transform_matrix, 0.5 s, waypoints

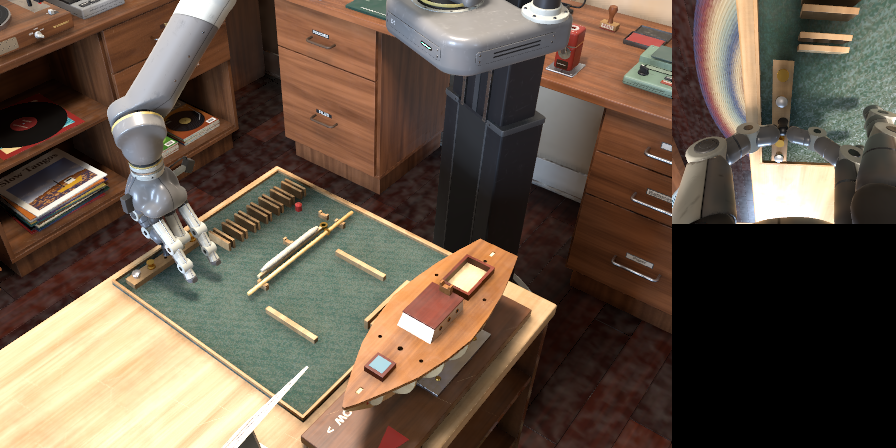R 722 59 875, 0 0 -100, -39 92 0, 7, tips 0 -18 158, 30 108 169, 0 13 161, -30 110 168. Base. Camera 888 1158 1806, -34 -69 -64, -89 46 -2
matrix: -0.921 -0.389 0.002 0.722 -0.389 0.921 -0.001 0.059 -0.002 -0.001 -1.000 0.875; gripper: 0.007; thumb: 0.000 -0.018 0.158; index: 0.030 0.108 0.169; middle: 0.000 0.013 0.161; ring: -0.030 0.110 0.168
base: 0.000 0.000 0.000

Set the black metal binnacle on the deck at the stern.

matrix: -0.921 -0.389 0.001 0.629 -0.389 0.921 -0.001 0.144 -0.001 -0.001 -1.000 0.925; gripper: 0.000; thumb: 0.000 -0.014 0.156; index: 0.030 0.105 0.171; middle: 0.000 0.009 0.158; ring: -0.030 0.106 0.171
